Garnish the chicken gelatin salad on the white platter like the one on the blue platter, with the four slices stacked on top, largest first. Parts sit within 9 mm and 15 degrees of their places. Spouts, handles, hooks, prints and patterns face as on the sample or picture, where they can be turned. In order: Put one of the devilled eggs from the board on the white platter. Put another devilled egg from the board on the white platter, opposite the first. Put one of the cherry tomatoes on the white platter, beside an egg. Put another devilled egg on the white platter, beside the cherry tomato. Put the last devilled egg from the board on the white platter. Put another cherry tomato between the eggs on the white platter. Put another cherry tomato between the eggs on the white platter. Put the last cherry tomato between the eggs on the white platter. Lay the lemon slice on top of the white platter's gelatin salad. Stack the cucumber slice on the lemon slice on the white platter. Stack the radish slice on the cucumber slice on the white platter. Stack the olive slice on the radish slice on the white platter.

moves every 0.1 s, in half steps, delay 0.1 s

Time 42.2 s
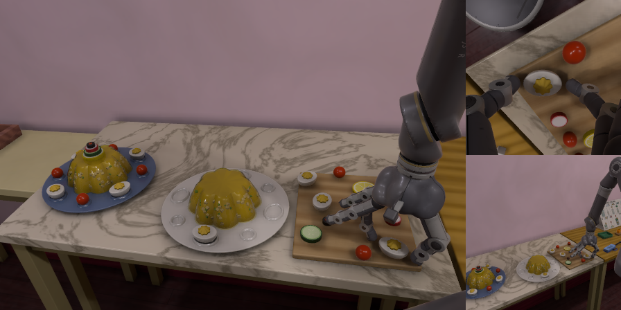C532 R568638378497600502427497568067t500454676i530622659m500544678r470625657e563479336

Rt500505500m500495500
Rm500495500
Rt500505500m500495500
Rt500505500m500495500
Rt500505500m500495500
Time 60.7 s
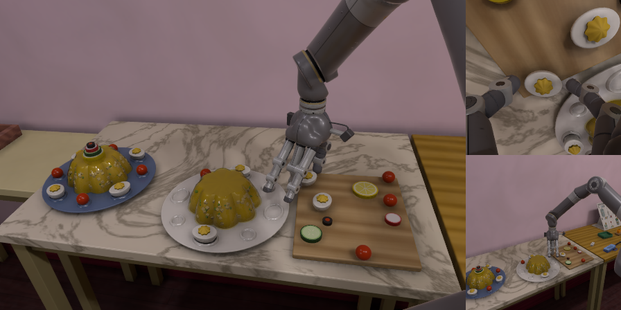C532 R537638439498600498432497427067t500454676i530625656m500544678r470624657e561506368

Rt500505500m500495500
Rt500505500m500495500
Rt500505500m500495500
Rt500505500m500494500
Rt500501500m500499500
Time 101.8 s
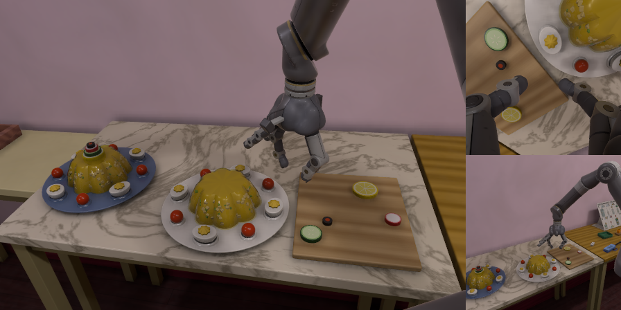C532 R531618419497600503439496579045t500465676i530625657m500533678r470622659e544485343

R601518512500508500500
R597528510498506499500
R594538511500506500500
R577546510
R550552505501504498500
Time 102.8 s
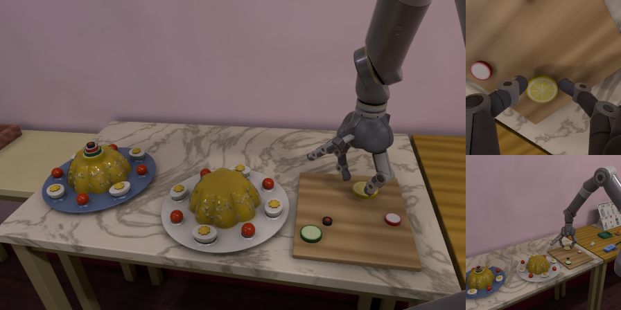C532 R563632423498600503445496584045t500465676i530625657m500533678r470622659e555491354

hold
R500512500t500504500m500495499r500503497
R500522500t500505500m500494499
R500526500m500495500
R500524500t500505500m500496500r500503497
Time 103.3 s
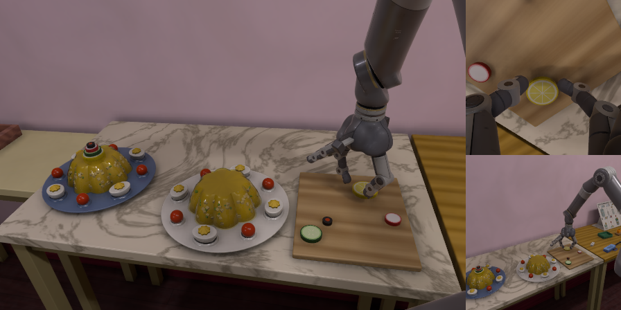C532 R563636423498600503445497584037t500468676i530625657m500529678r470621660e555493356

R500518500t500501500m500499500
R502510501t500503500i500497502m500496499r500501499
R511504506t500501500i500500499m500498500r500504497
R521502512t500502499i500498501m500496499r500502498
R534500516t500501500i500502498m500499500r500504496
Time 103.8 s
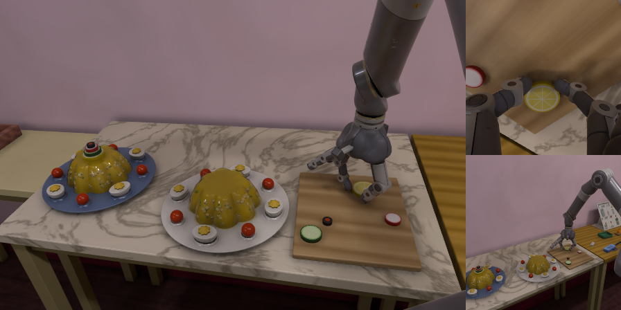C532 R564639424498600503445496584030t500472676i530622658m500525678r470622660e556495358

R546500520t500503499i500498502m500497499r500499501
R555500525t500502500i500497503r500494505
R556500526i500495504
R551500523i500493505m500498500r500495504
R543500521t500501500i500493505r500496503
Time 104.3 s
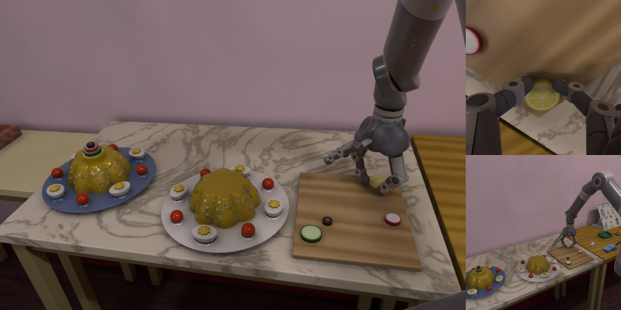C532 R578639431498600503445496584026t500474675i530619661m500523677r470618663e564499362

R531500515t500502500i500495504r500496503
R520500509
Rt500501500m500500501r500498501
R502500501i500501500m500501500r500500499
Rt500499500i500502498r500502498
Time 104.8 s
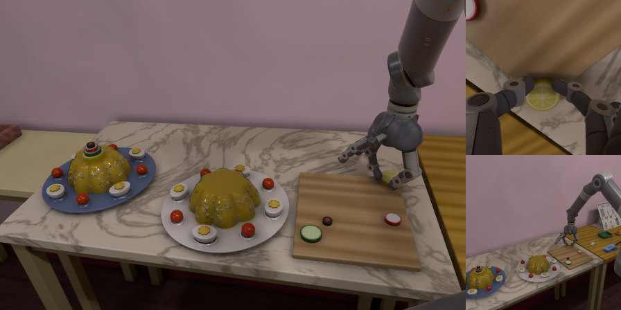C532 R584639433498600503445496584024t500475675i530613666m500522677r470613666e566501363

Ri500503498m500501500r500504497
Ri500503497r500504497
R502500501t500495501i500504497m500506501r500505497
R504500502t500487501i500506495m500514501r500506495
R508500507t500482501i500507494m500519501r500507495
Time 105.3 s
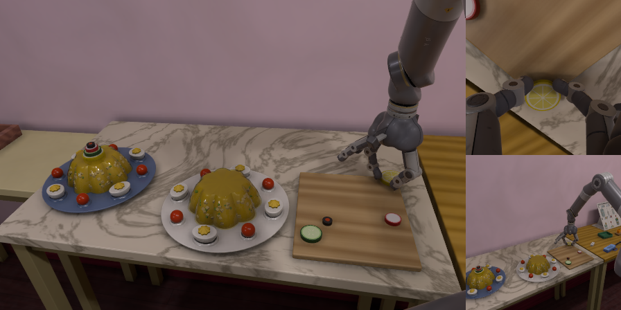C532 R584639434498600503445496584034t500470676i530619662m500527678r470621660e567501363

R515500510t500484500i500506495m500516500
R520500513
R522502514r500504496
R517502514
R510502510
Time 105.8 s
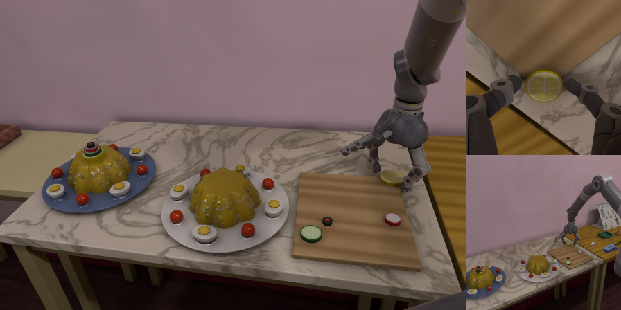C532 R589639437498600503445497584065t500455676i530625657m500543678r470622659e569504365

R504506505r500504496
R503510499
hold
Rr500504496
hold
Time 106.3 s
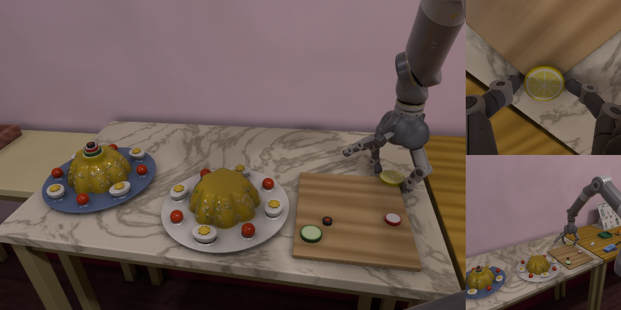C532 R590641438498600503445496584066t500454676i530625657m500543678r470622659e570505366

hold
Rt500504500m500496500r500503497
Rt500505500m500495500
Rt500505500r500503497
Rt500501500i500499501m500499500r500502498
Rt500501500i500497503m500498500r500502498
Rt500501500i500499501r500503497
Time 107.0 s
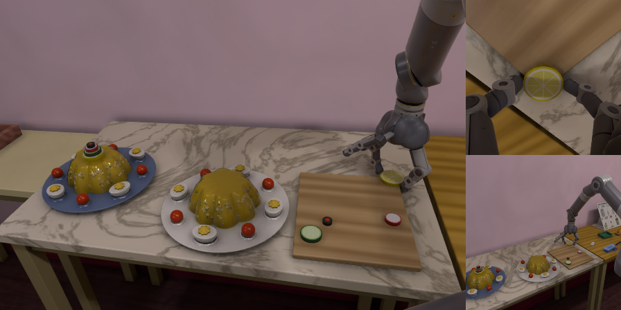C532 R590641438498600503445496584058t500458676i530624657m500539678r470620661e570505366

Ri500498502r500503497
R500490500t500502500i500498501r500503497
R498480499i500498502r500503498
R494466499
R488454498i500499501m500498500
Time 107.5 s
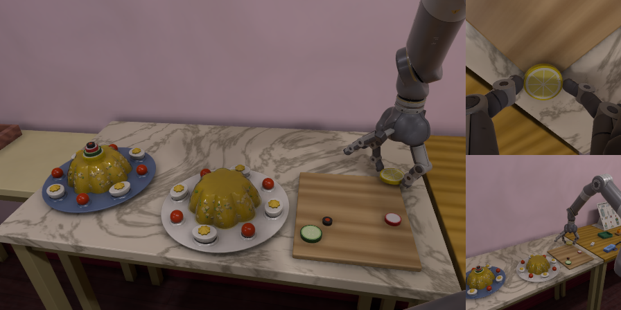C532 R589638438498600503445496584056t500459676i530622659m500538678r470620661e569504365

R471442498i500500499
R451438494i500501499r500499501
R430442491t500502500i500499500
R417450489i500499501r500499501
R410458490i500499501r500501499
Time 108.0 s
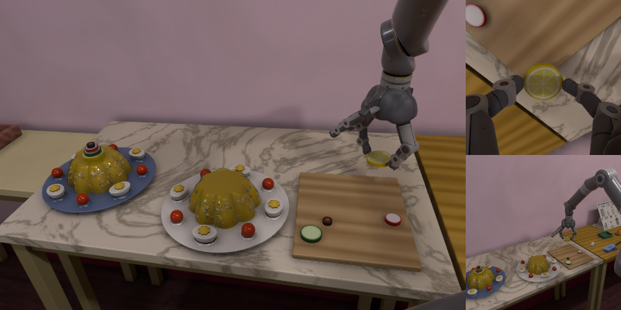C532 R576622436498600504445496584055t500460676i530621660m500538678r470621660e563494357

R406466489
R403474490
R402482487e452488483
R400486486
R399490488
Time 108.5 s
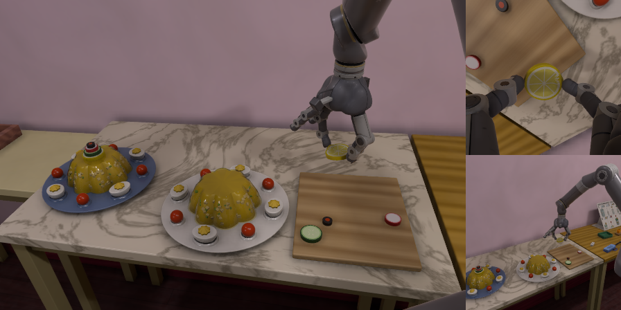C532 R547614432498600503445496584054t500460676i530621660m500538678r470620661e548488349

R401496489
R401500489i500501499
R400500486
R400500486
R399502488
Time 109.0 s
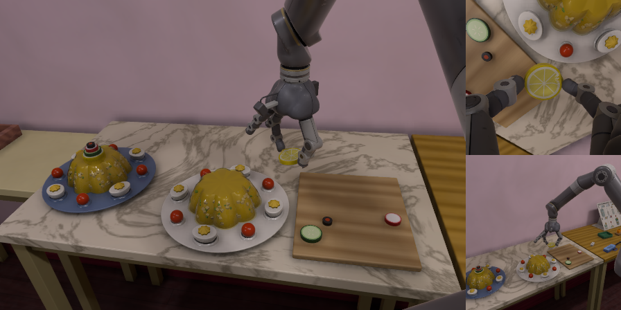C532 R519613429498600503446497584054t500460676i530622659m500538678r470620661e537489347

R399504488
R400506486
R405506487
R414506490
R427508492
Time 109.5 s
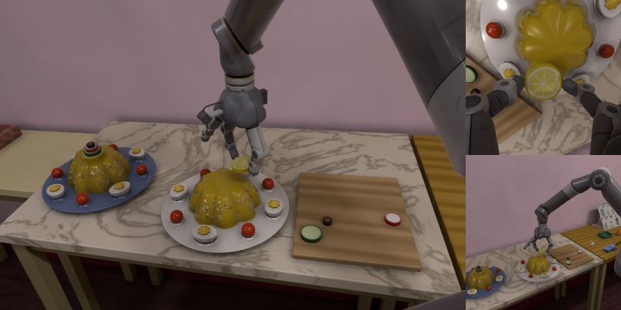C532 R494615425499600503445497584054t500460676i530622659m500538678r470620661e528492346

R447514494
R466516495
R485510499
hold
hold
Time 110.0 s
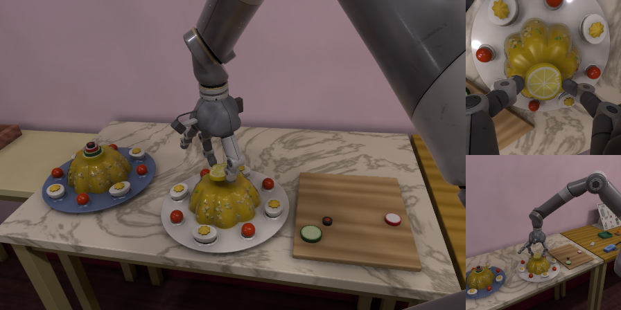C532 R484618424498600503445497584054t500460676i530622659m500538678r470620661e521495347

hold
R500508500
R501518498
R501520498
R500516500
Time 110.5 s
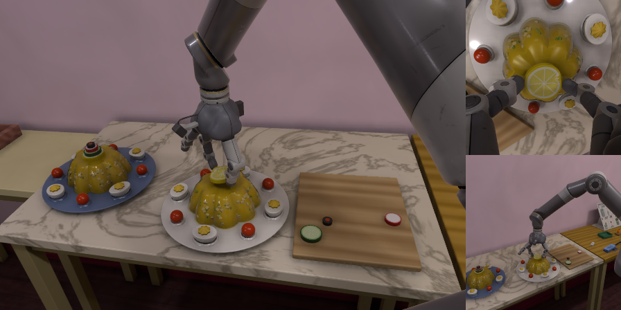C532 R484621424498600503445497584054t500460676i530622659m500538678r470620661e521496348

R500512500
R500510500
hold
hold
Rt500500499m500499500
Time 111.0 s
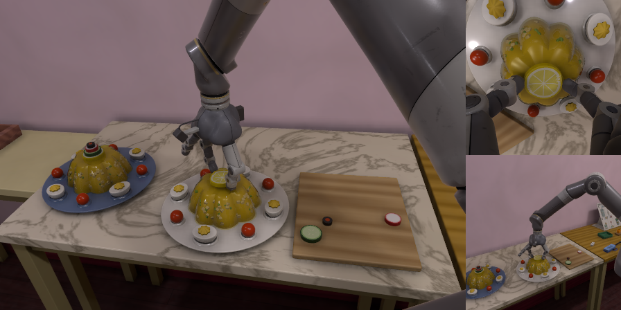C532 R484623424498600503445496584054t500460676i530622659m500538678r470620661e520497349

Rt500500499r500501499
Rt500499500m500501500r500501500
Rt500498500m500502500
Rt500496501m500504500r500501499
Rt500495500m500505500
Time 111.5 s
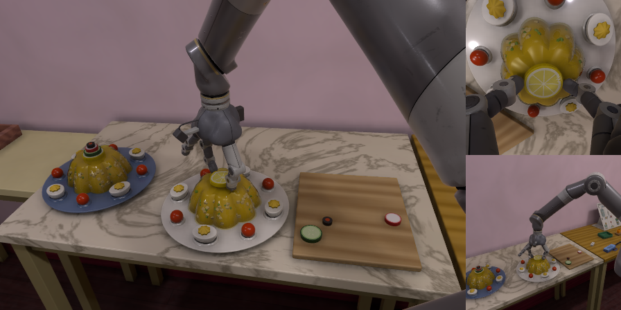C532 R484623424498600503445496584058t500459676i530622659m500540678r470620661e520497349

Rt500493500i500501499m500505500r500502498
Rt500494500i500502498m500503500r500503498
Rt500497500r500503497
Rt500499500i500502498
hold
Rr500501499
R503494499
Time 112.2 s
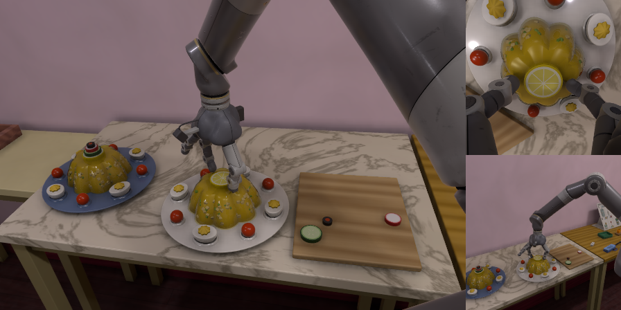C532 R484623424498600503445496584068t500453676i530624657m500544678r470624657e520497349

R503480499
R503468499500502500500
R512472491500512500500
R527484480500524500500
R535494474500532500500
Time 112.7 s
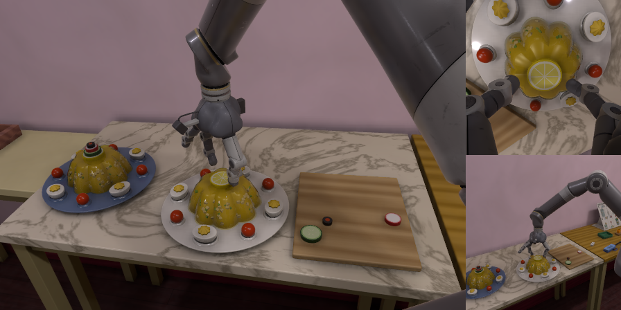C532 R486617422498600503451496587068t500453676i530624657m500544678r470624657e522493345

R539496471500534500500
R540498469498534499500
R541500470498534499500
R540500472500536500500
R539500471500536500500
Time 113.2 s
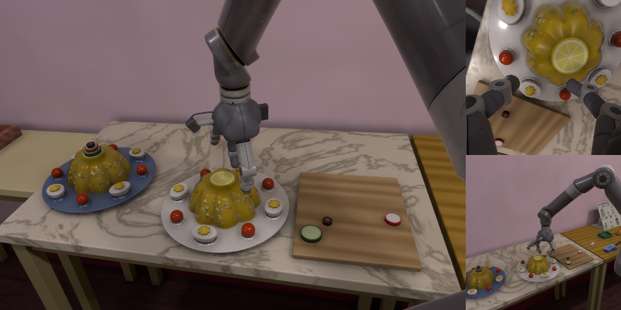C532 R497617414499600503482496598068t500453676i530624657m500544678r470624657e525487338

R540500469500536500500
R540500469500534500500
R541500470498534499500
R540498472498536499500
R540500469498536499500
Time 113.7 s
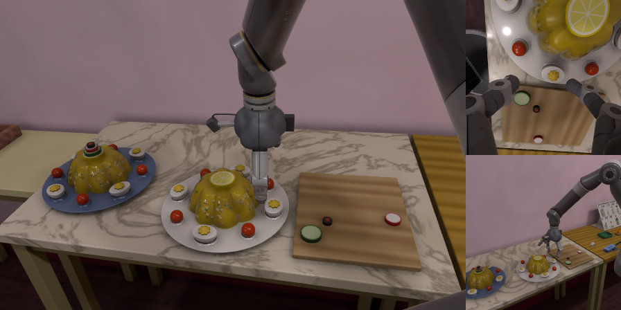C532 R508617406500600504517496598068t500453676i530624657m500544678r470624657e528482332

R540500469500534500500
R539502471500534500500
R539502471498534499500
R541504470498536499500
R541504470500536500500
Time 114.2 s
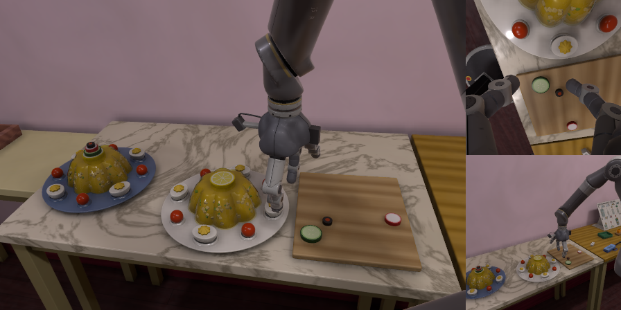C532 R519617398501600503550497587068t500453676i530624657m500544678r470624657e531478326

R540506469501534498500
R539508471499534497500e499496486
R539512471498536499500e499498490
R538516473500534500500
R533524477500526500500
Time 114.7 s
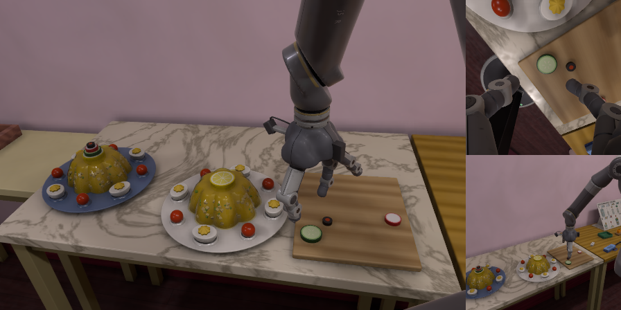C532 R529619390502600502574497567068t500453676i530624657m500544678r470624657e532477323

R522528485500518500500
R511520492498510499500
hold
hold
hold
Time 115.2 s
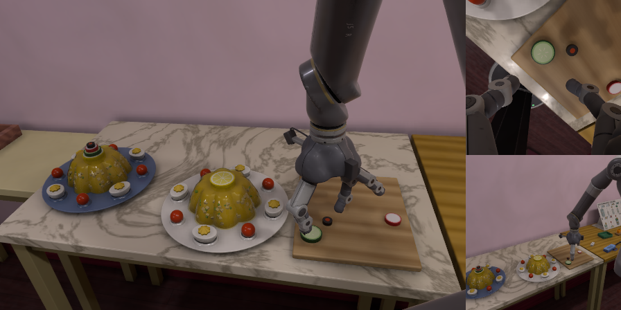C532 R535624387503600501584497555068t500453676i530624657m500544678r470624657e532478324

R499508502t500504500m500496500
R500516500t500512500m500488500
R500522500t500512500m500488500
R500524500t500512500m500488500
R500526500t500512500m500487500
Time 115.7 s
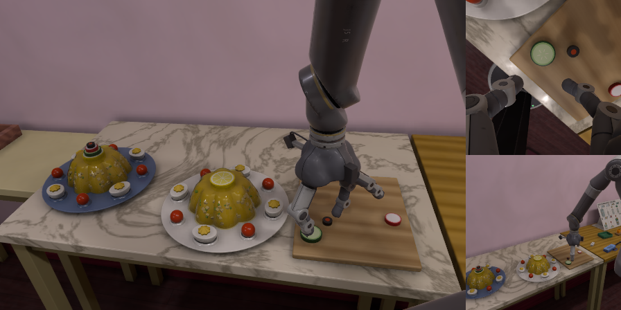C532 R535628387503600501584497555048t500462676i530624657m500534678r470624657e530480328

R500528500t500513500m500488500
R500526500t500503499i500500501m500497499
R500524500t500504499i500497503m500495498r500496504
R500522500t500501500i500500501m500499500r500501500
R500518500t500504499i500497503m500494499r500497502
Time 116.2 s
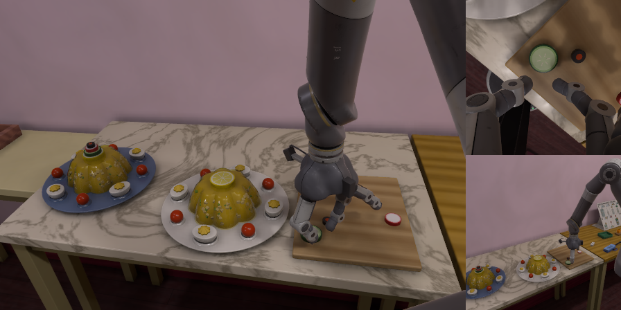C532 R535635387503600501584497555027t500472675i530623658m500523677r470623658e528483333

R500514500i500494505r500497503
R500512500t500502500i500501499m500499500r500502498
R500508500i500502498m500499500r500505496
R499506502t500501500i500499501m500498500r500502498
R494504511t500499500i500502498m500501500r500504497
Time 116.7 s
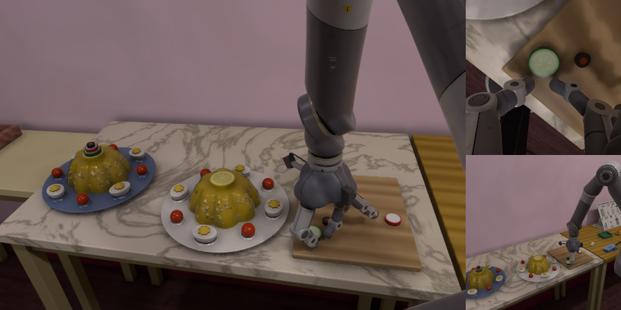C532 R534639387503600501584497555020t500475675i530623658m500519677r470622659e527485336

R488500521t500502500i500498502m500498500r500500499
R484500530500504500500t500501501i500503497m500503501r500503497
R482500533502508501500t500501500i500501499m500498500r500500499
R486500526500514500500t500502500i500498502r500500499
R491500520500520500500i500497502r500499501
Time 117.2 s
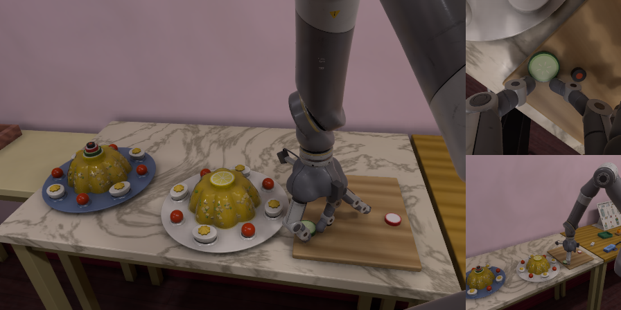C532 R531639394503600501586497551019t500476676i530621660m500518677r470620661e524488339

R494500515500524500500i500498502m500498500
R495500513501524498500t500501500i500499501
R493500512502524501500i500497502
R494500515502524501500i500500499r500501499
R498500517500524500500i500502498m500499500r500502498
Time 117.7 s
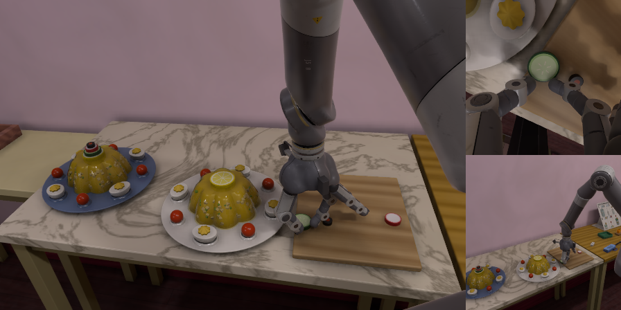C532 R529639398503600501595497530017t500477676i530617663m500517678r470619662e520491339

R497500519500524500500i500502498
R497500521500524500500i500501499
R499500522500524500500i500501500r500504496
R503500529500524500500r500505496
R506500535500524500500i500501499
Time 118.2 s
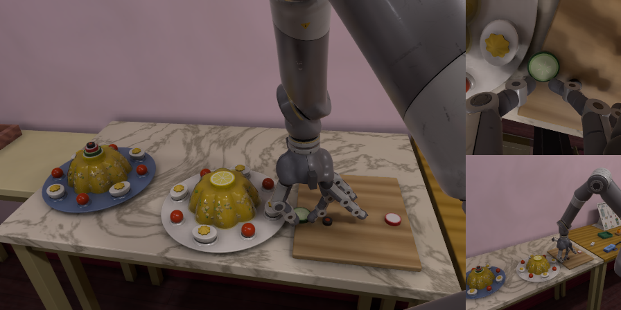C532 R528639404503600500600497507017t500477676i530620661m500517678r470617664e516494342

R514502546500520500500
R520500559500516500500i500501499r500503497
R525500562500506500500
R528500561502496501500
R526500557502486501500
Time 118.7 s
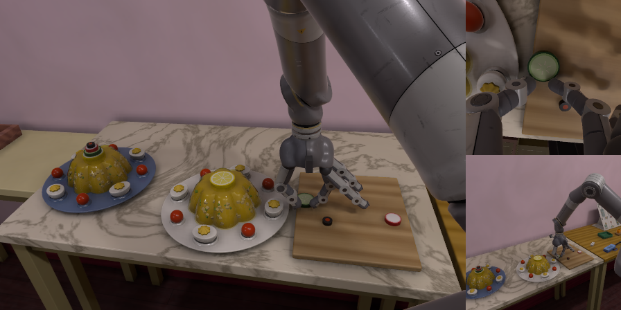C532 R533639418503600499600497493017t500477676i530621660m500517678r470619662e516502351

R522500551500478500500
R518500542500476500500
R514500533502476501500
R511500529503476499500
R511500526501476498500
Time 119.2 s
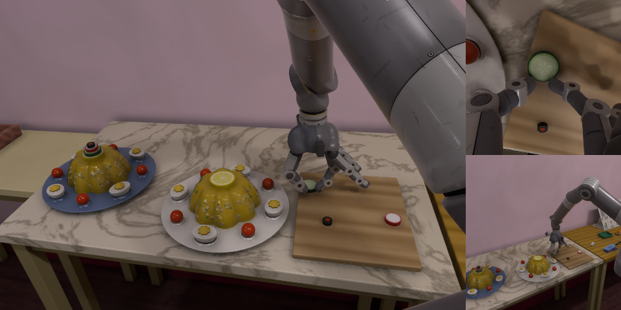C532 R538639431503600500599497514017t500477676i530621660m500517678r470618662e522506358

R507500524500476500500
R506500522502476501500
R506500519502476501500
R503500520500476500500
R503500520500476500500m500503500
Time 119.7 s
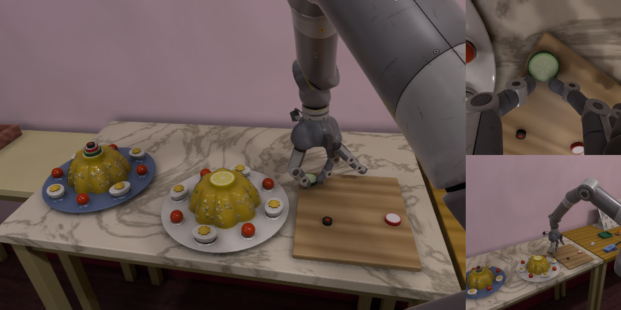C532 R540639437503600501593496537017t500477676i530621660m500517678r470618662e526507361

R503500520500478500500m500499500
R501500519500480500500m500499500
R498500520500482500500m500501500
R496500520
R495500518m500499500
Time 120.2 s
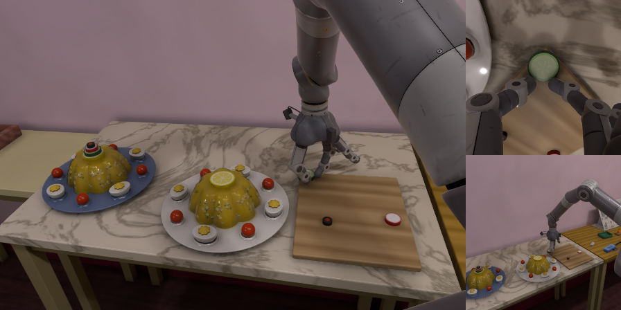C532 R540639443503600502584496554017t500477676i530621660m500518678r470618662e528510364

R497500510500500500500m500501500
Rt500499500i500503497m500502500r500505496
hold
hold
R499500502t500496500m500505500r500504496
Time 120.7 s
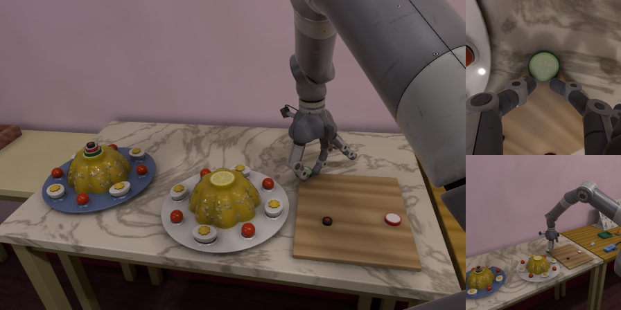C532 R539639445503600502584496555019t500477676i530623658m500520678r470620661e528511365

R498500504t500488500m500513500
R496500507t500485500m500516500r500503497
R493500512
R490500518r500503497
R489500519r500503497
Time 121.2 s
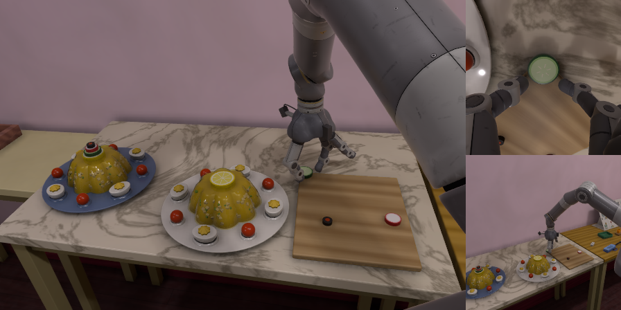C532 R538639447503600502584496555049t500463676i530624657m500535678r470621660e528513366

R491502516
R494504511t500499500r500503497
R496506507
R499508502r500503497
Rr500503497
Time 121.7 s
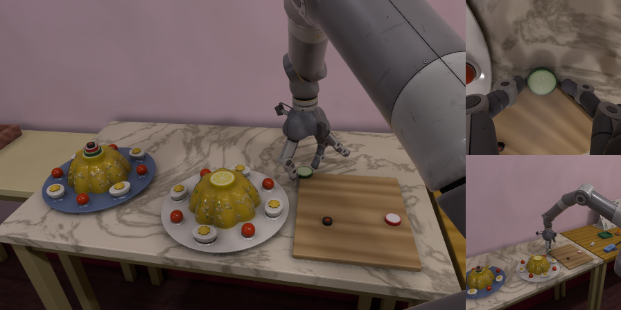C532 R536640450503600502584496555052t500461676i530624657m500537678r470619662e527516368

Rr500503497
Rr500507494
hold
Rt500504500m500496500r500507494
Rt500505500
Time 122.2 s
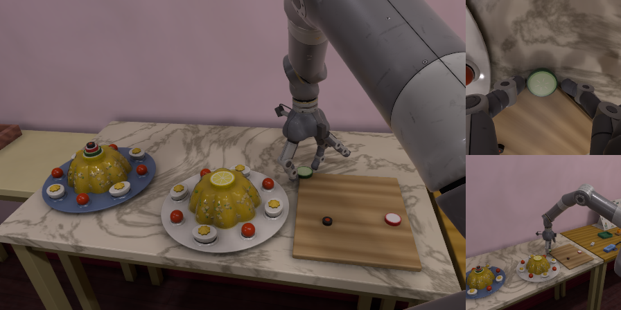C532 R536641450503600502584496555052t500462676i530624657m500536678r470624658e527516368

Rm500495500
Rt500501500i500500501m500499500r500499500
Rt500501500i500498502m500499500r500499501
Ri500500501m500499500
R500498500i500498502r500499501
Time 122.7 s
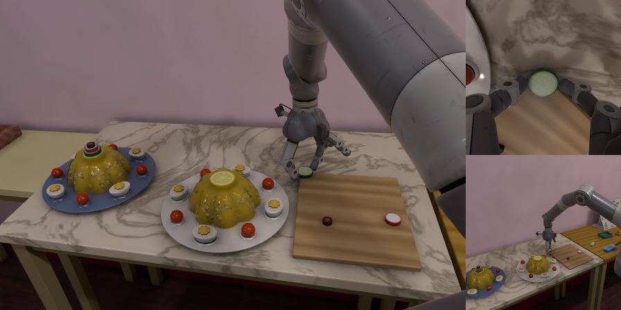C532 R536641450503600502584496555044t500465676i530624658m500533678r470624657e527516368

R500490500i500498502
R500480500t500501500i500498501
R498464499r500498501
R495448497i500501499
R484434491m500499500r500499501
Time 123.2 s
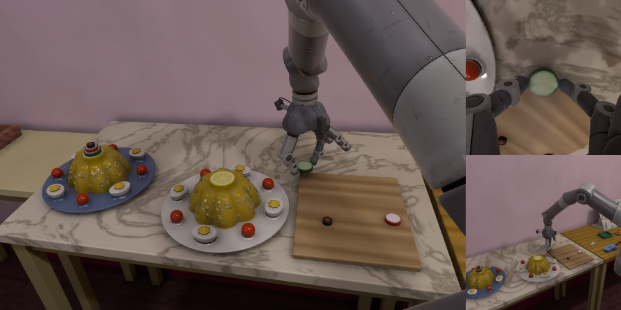C532 R536635450503600502584496554044t500466676i530618662m500532678r470621660e527513366

R469424485
R449424477
R435432469t500501500r500499501
R424448463
R415462460
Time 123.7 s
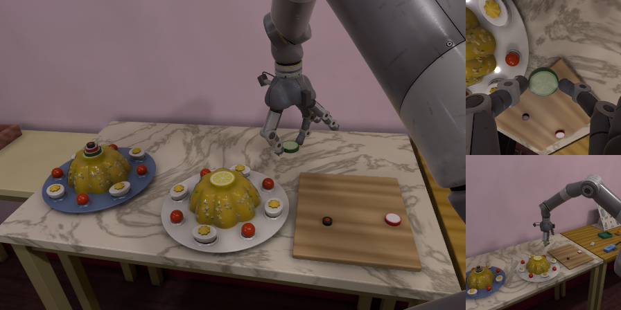C532 R521614442503600502584496554043t500466676i530620661m500532678r470621661e522500353

R410478456
R409492455m500498500
R408502456
R409506457
R419508460t500501500
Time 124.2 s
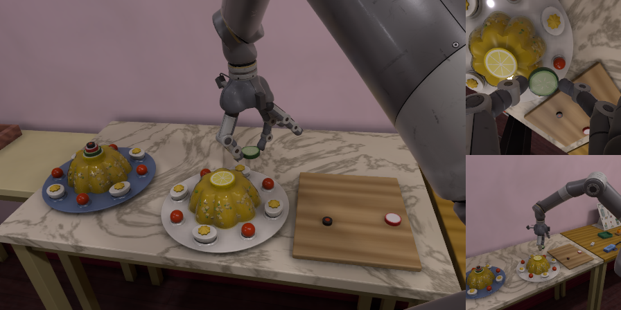C532 R496612430503600502584496554043t500466676i530620661m500532678r470620661e513497343

R431510467
R452516476
R469520485
R486514492t500502500
hold
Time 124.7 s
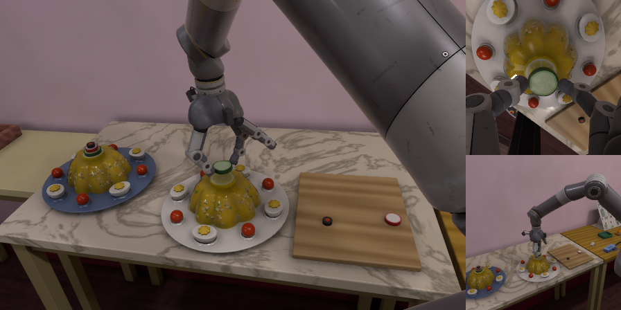C532 R484616424504600502584496554042t500466676i530620661m500532678r470620661e507499340

R500498500
hold
Rt500501500
hold
R500504500
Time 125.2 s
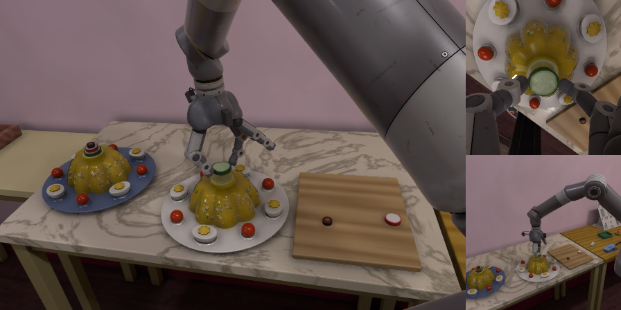C532 R484616424503600502584496554042t500467676i530620661m500532678r470620661e507499340

R500514500r500500499
R500520500r500501499
R500520500
R500514500
R500510500
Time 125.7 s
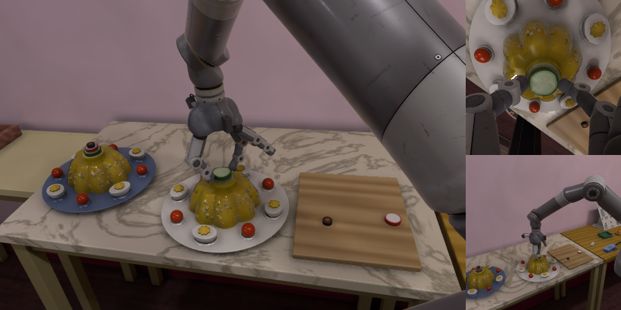C532 R483620424503600502584496555042t500467676i530620661m500532678r470622660e506501341

R500506500
Ri500503497
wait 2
Rt500501500i500502498m500499500
Rt500500501i500501499m500499500
Rt500498500m500502500
